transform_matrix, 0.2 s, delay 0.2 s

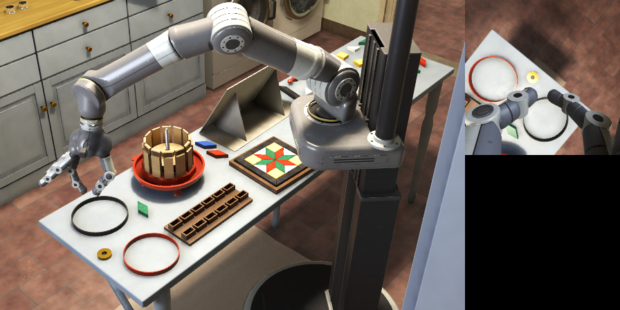R 746 159 1035, 12 24 -96, 98 -17 8, 14, tips 0 -20 176, 30 123 159, 0 18 178, -30 125 157. Base. Camera 458 1579 2147, -6 -81 -58, -100 7 1
matrix: 0.144 0.983 0.117 0.746 0.957 -0.168 0.237 0.159 0.253 0.077 -0.964 1.035; gripper: 0.014; thumb: 0.000 -0.020 0.176; index: 0.030 0.123 0.159; middle: 0.000 0.018 0.178; ring: -0.030 0.125 0.157
base: 0.000 0.000 0.000

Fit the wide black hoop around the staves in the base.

matrix: 0.144 0.983 0.118 0.746 0.957 -0.168 0.237 0.159 0.253 0.079 -0.964 1.035; thumb: 0.000 -0.019 0.176; index: 0.030 0.125 0.156; middle: 0.000 0.017 0.178
base: 0.000 0.000 -0.198
